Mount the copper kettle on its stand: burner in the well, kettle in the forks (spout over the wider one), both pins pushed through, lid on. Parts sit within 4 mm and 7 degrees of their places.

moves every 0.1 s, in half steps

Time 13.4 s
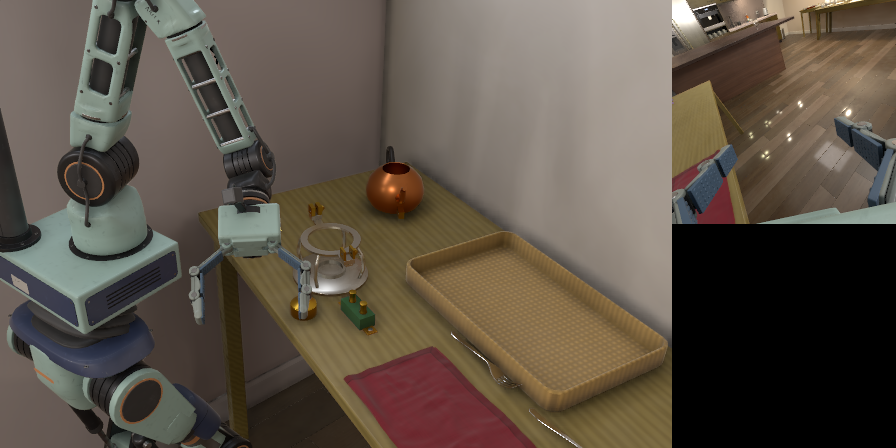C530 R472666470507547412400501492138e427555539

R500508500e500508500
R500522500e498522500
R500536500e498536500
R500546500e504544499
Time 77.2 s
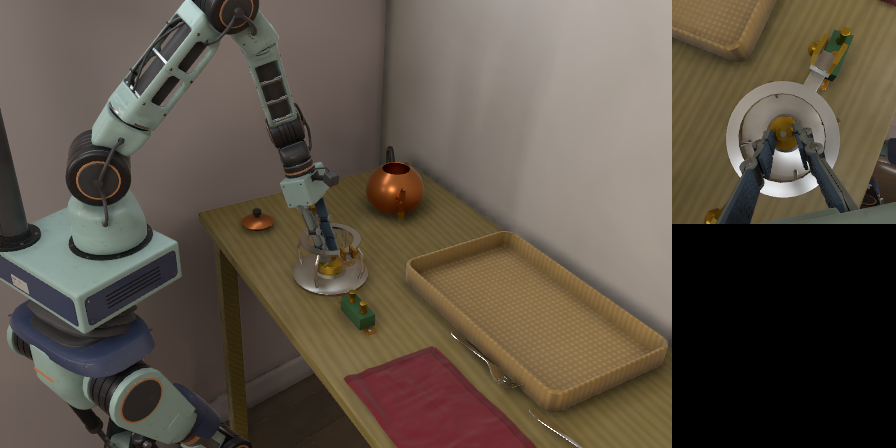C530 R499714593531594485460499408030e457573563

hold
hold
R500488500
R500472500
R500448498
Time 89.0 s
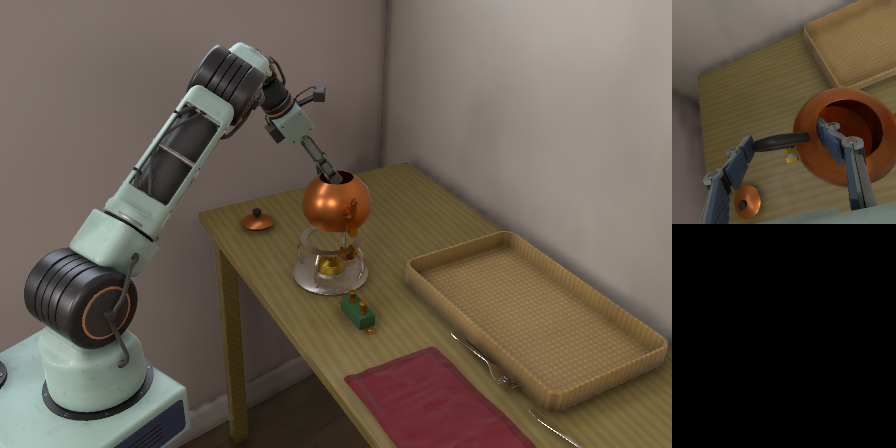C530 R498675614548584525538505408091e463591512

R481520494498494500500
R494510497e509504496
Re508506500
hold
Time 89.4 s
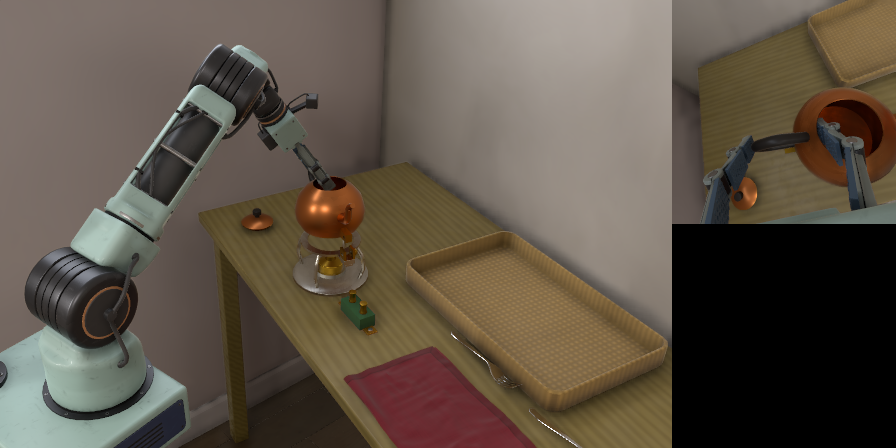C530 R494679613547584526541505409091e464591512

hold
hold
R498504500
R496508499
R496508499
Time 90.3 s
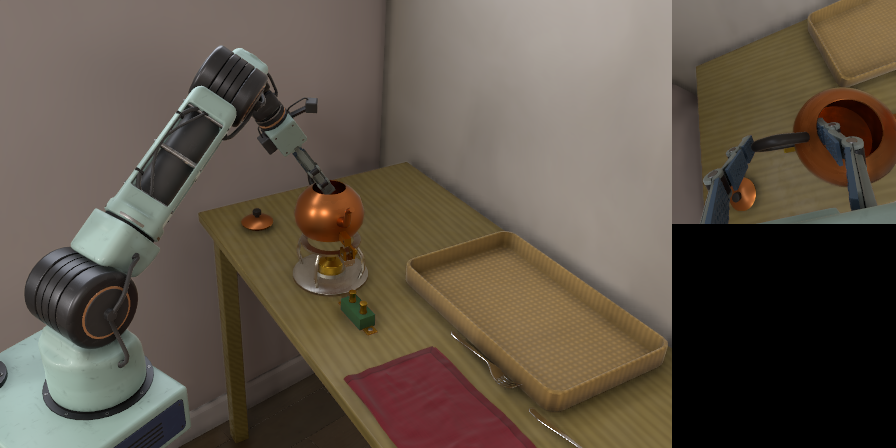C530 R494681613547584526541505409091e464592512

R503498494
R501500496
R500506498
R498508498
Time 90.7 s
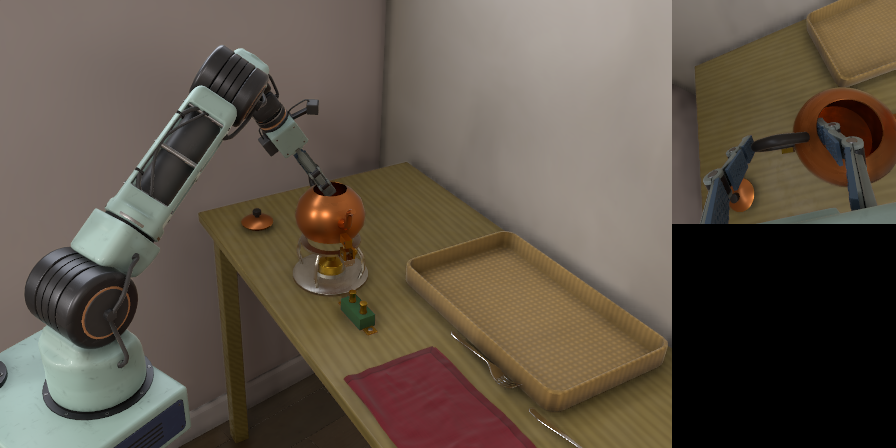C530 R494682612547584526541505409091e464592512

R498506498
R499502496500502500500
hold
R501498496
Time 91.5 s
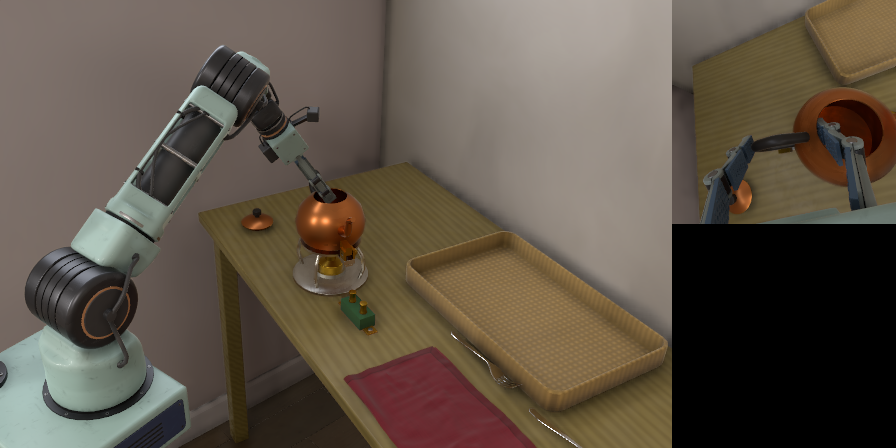C530 R494685611547584527541507409091e465591511

R500508498502500500500
hold
R498500498
hold
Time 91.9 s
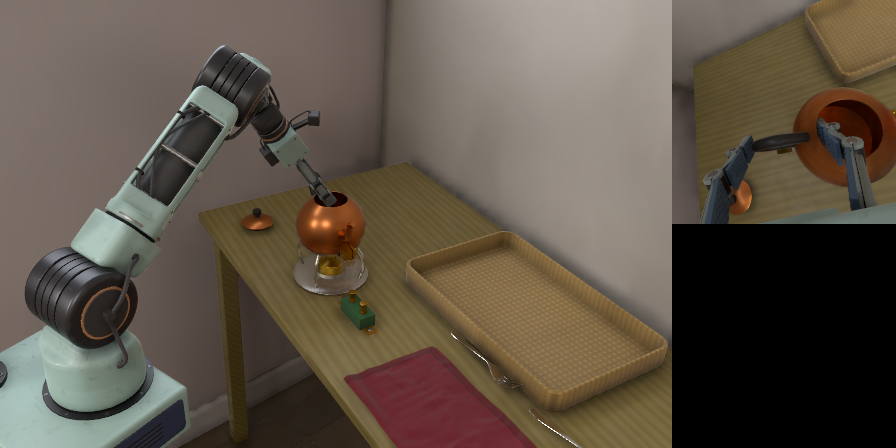C530 R495686611547584528541508409091e465591511

hold
R500502500502500500515
hold
R500502500500500500500
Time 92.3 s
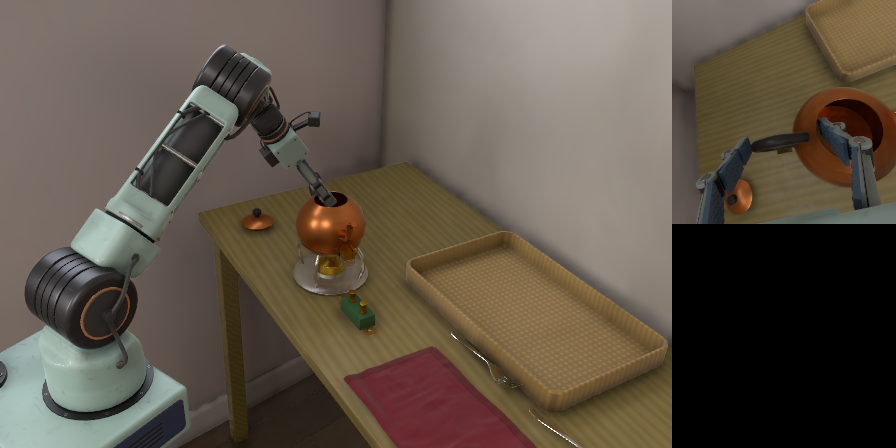C530 R495686611546584529541509409106e465591511

hold
hold
R494492497
R489482494
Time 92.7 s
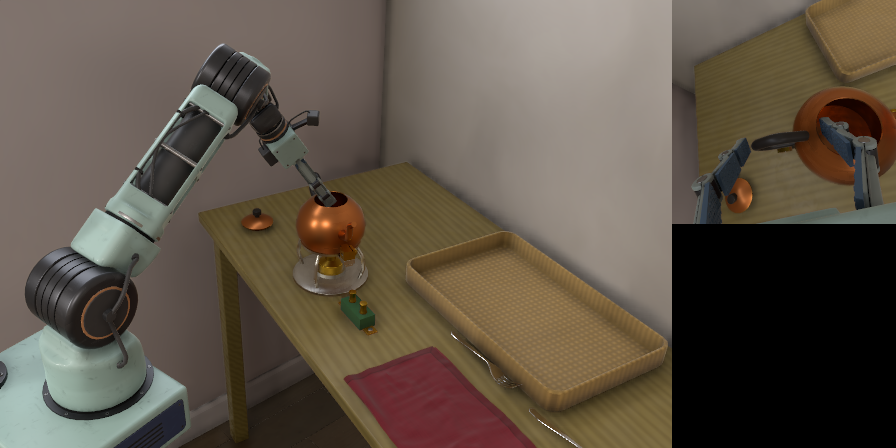C530 R494685610546584529541509409106e465591510

R480462488
R471448480
R468452476
R465468471
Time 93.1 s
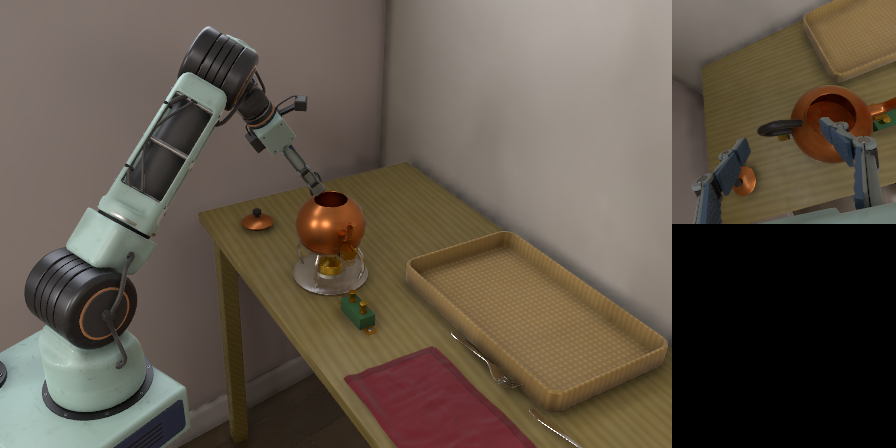C530 R488676606546584529541509409106e462583506

R453488456498502498500
R443504438499504496500
R437516425499506494500e468460474
R440524419499506494460
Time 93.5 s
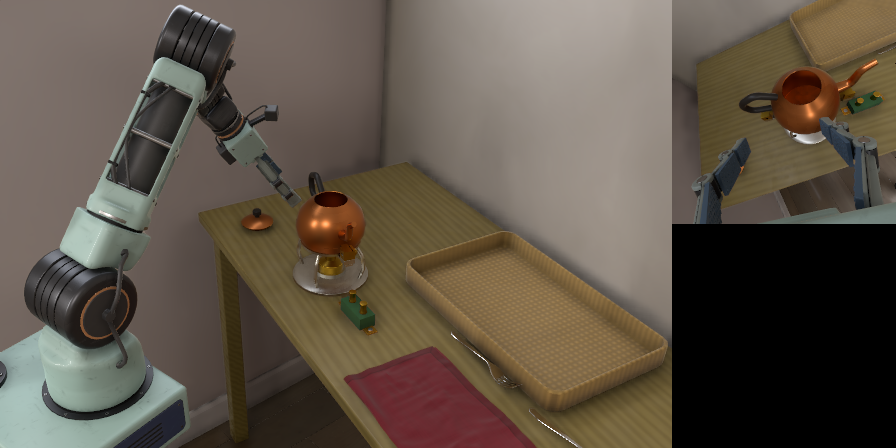C530 R475677591551582528538508408106e456574500

R447532417497506495460
R451536413497508495460
R462540409497508493460
R475546408497506493460
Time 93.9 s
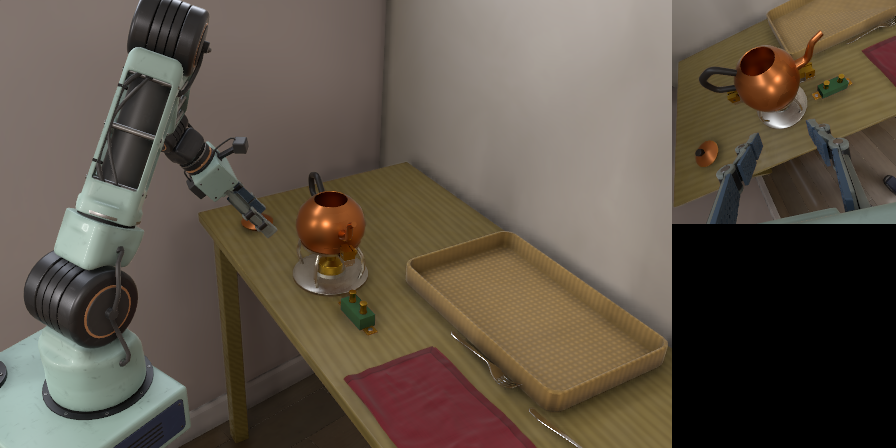C530 R466685572556579525534505406064e448568496

R496550414497506495463
R520554418497508495500e509506504
R548554432499508494500e525516509
R573550451499506494500
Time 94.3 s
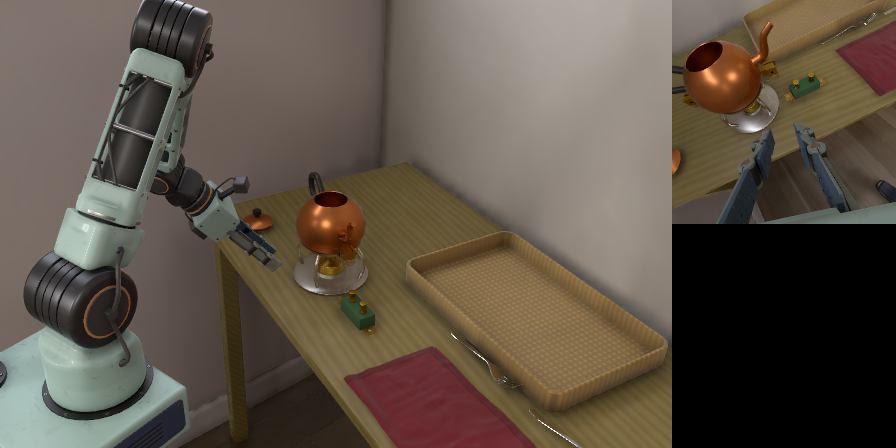C530 R471695557560577522530504405034e449568496

R589542472497506493500
R595532492497508493500
R601528505499508494500
R599526513499506494500
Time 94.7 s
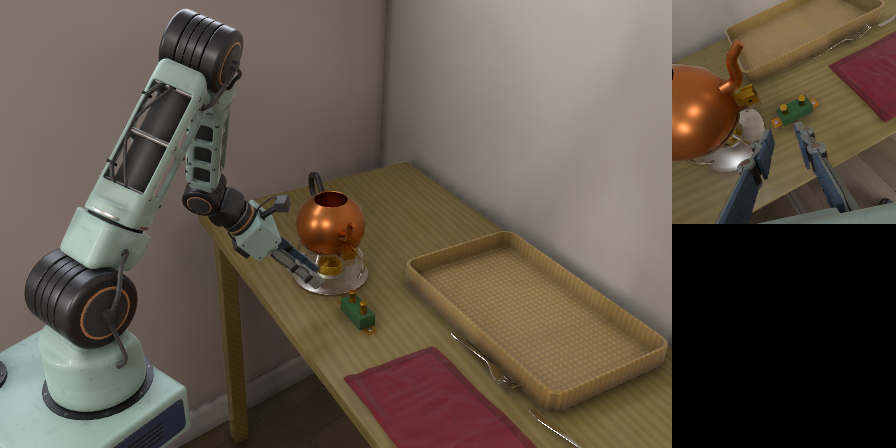C530 R492703554565574518525501403034e458575499

R583522516499504494500
R562518516501504494500
R542516512501504494500
R525514507
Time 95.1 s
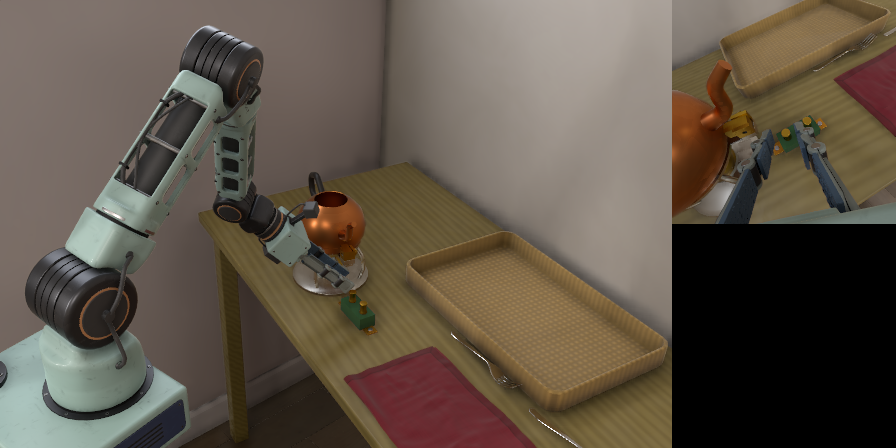C530 R507708557569571515522500402034e464581503

R509508504500502498500
hold
hold
hold
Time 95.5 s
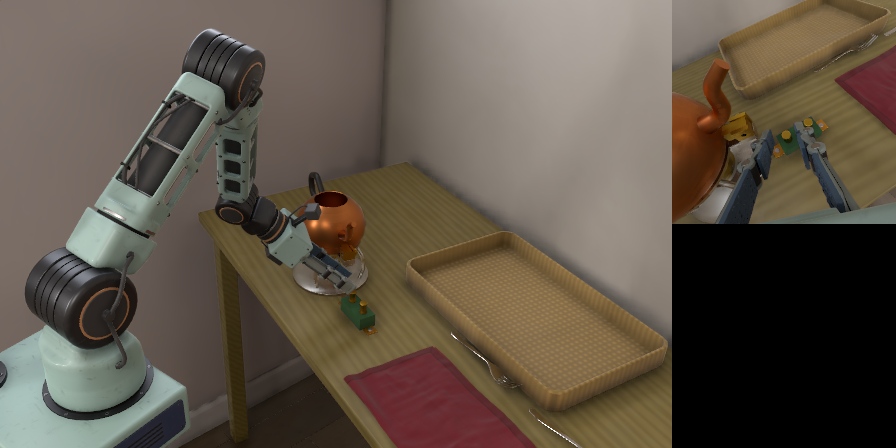C530 R508709557569570515521500402034e464583504

R504508501
R508518502
R510526502
R512528502e519524508
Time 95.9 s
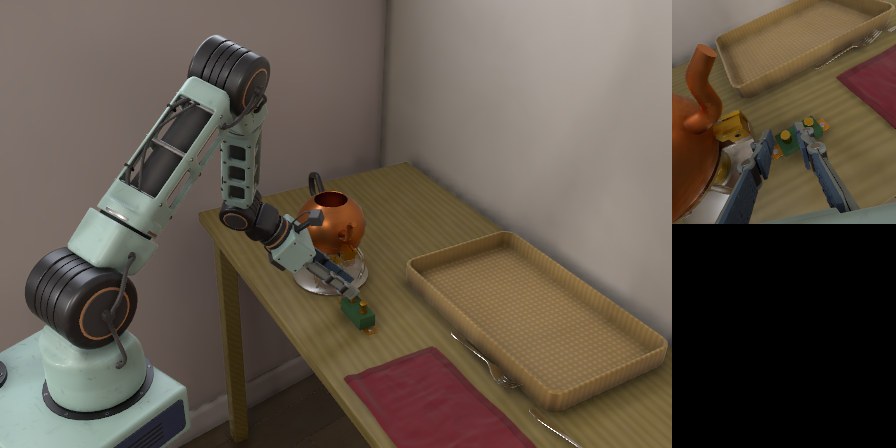C530 R509713558569570515521500402034e466585505

R510524502
R508518500
R504510501
R502508500500500500466
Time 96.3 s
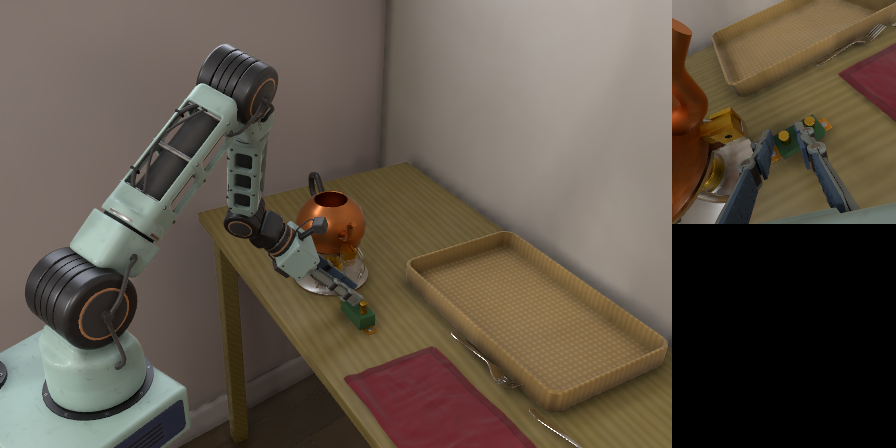C530 R511716558569570515521500402034e468589507

R502506500
hold
hold
hold
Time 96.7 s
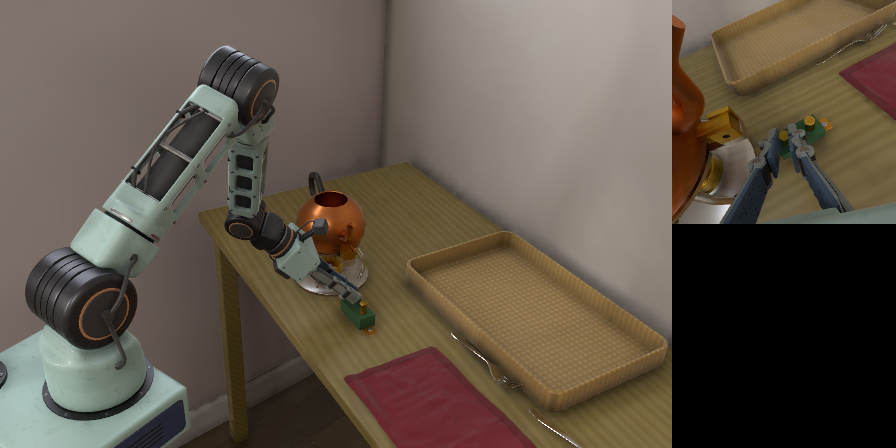C530 R511717558569570515521500402013e468590507

hold
R500486500
R500472500
R500460500
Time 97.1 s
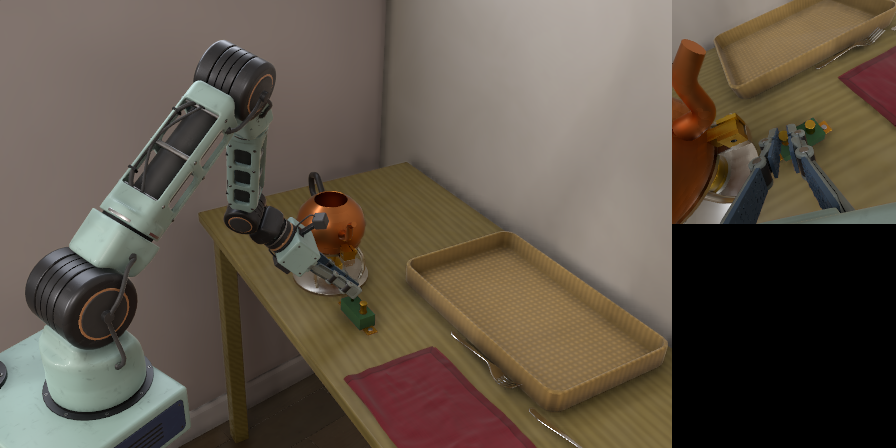C530 R511713558569570515521500402013e467587506

R498458500
R494466497506506501500
R489476492516516503500
R486484489531530506500
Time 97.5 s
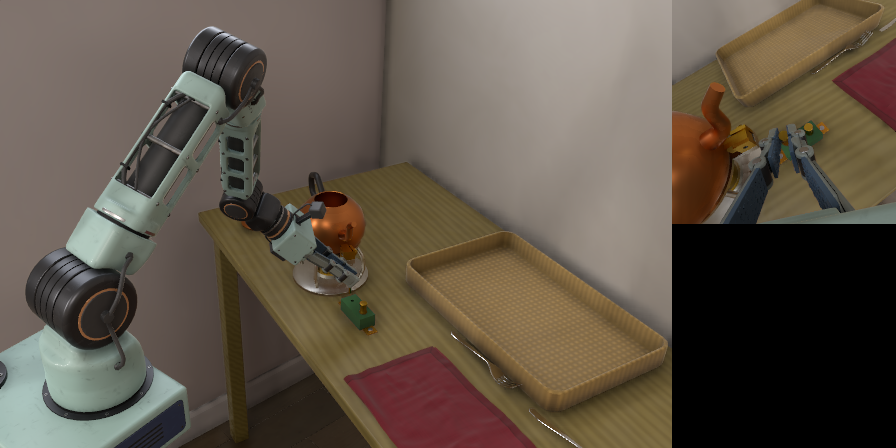C530 R509706557569570515512509401013e465581502

R480488488543540510500
R478490488551548512500
R478492490553550512500e509494485
R478494490553552512500
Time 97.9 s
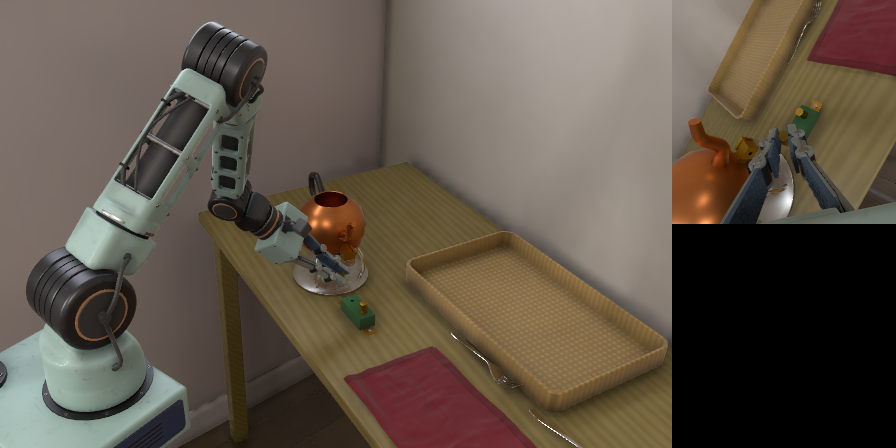C530 R505704554569570517480541411013e466579498

R477496492552552514500
R475496493554552514500
R475494493554552514500
R474494495552552514500
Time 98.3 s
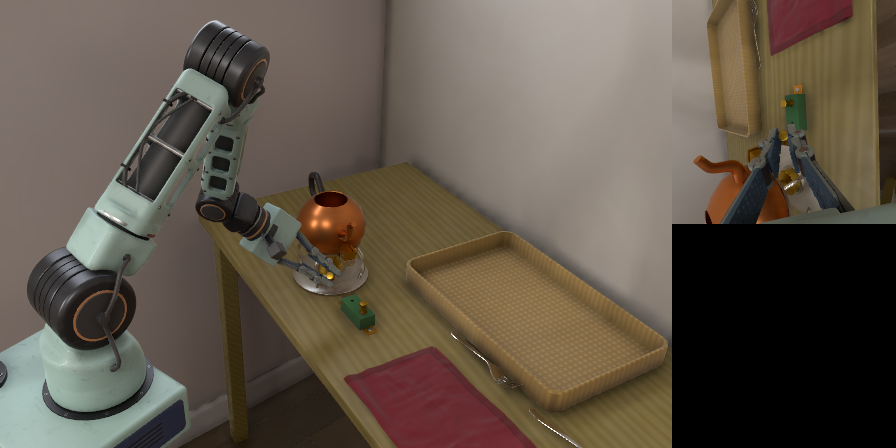C530 R499703552568570519442568455013e466578496

R474494499554552514500
R475496501554552516500
R475496503554552516500e513506494
R476496510552550516500
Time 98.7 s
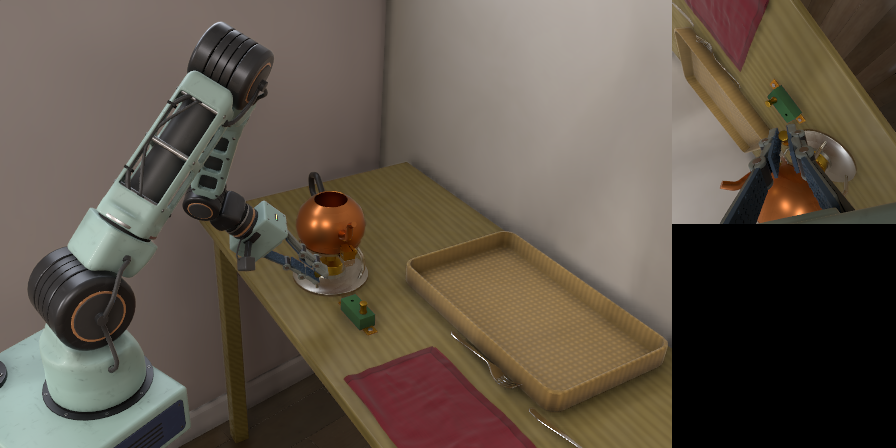C530 R493701553568571521427567510013e468579495

R479496514552552516500
R480496519554552516500
R486496522554552518500
R494496523552550518500
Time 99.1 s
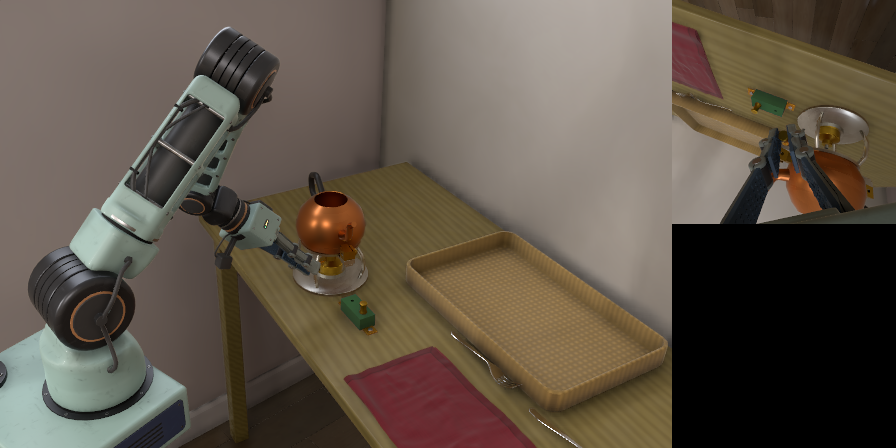C530 R490701557567571522434543561013e470581496

R499498524552550518500
R508500524552548518500
R514498521548544515500e523518494
R517498516534534513500
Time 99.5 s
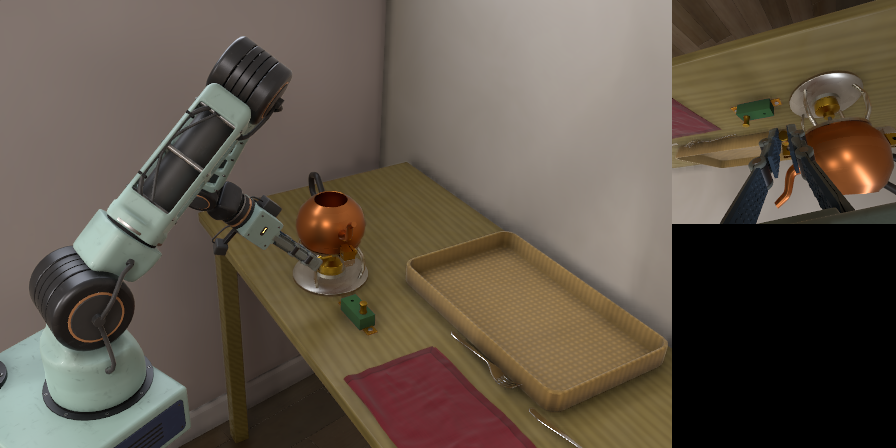C530 R491700562566571524455512588013e474584496

R518498512521522508500
R509500506509510504500
hold
hold
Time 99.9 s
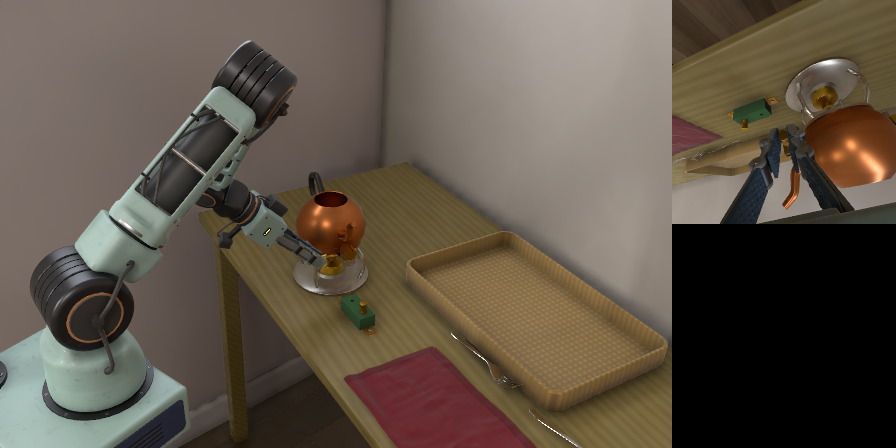C530 R493700563566571524464501593013e476585495

R508498502500498502500
R514498503499496506500
R514498503499496506500
R511498504
